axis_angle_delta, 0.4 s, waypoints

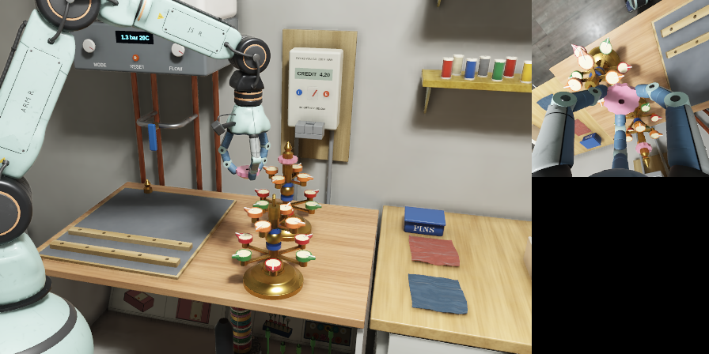R 306 -365 271, 0 1 -100, 84 54 1, 44, tips 0 -28 146, 27 16 146, -26 15 146. Base. Camera -695 -660 676, 90 23 -38, 25 -97 0

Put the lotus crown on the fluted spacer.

position: -1.9 -6.4 2.6; rotation: -0.87 0.09 -0.48 0.8; gripper: 2.9; thumb: 0.0 1.4 -0.6; index: -1.9 -1.0 -0.9; middle: 1.9 -1.1 -0.9
base: 0.0 0.0 0.0
